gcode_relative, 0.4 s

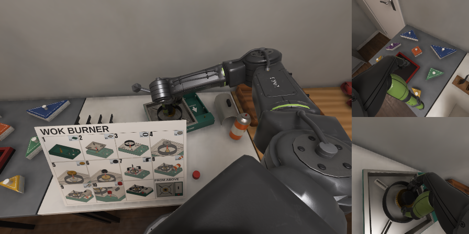R 488 -300 90, 0 0 -100, 59 -81 0, 48, tips 15 15 124, 23 78 125, 6 78 126, -10 41 66, -21 40 58. L 614 331 321, -4 -41 -91, -84 -48 25, 96, tips 15 12 123, 21 -106 124, 4 -106 125, -13 -107 122, -28 -104 102. Base. Head -36 51. Camera 86 -44 615, 51 -37 -78, -59 -81 0

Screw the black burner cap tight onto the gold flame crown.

T1 G91 G1 X-0.6 Y-0.4 Z0.5 A-0.3 B0.1 C42.3 S47.9
T1 M100 (little) -0.1 -0.6 0.9
T2 G91 G1 X-0.2 Y-0.4 Z0.2
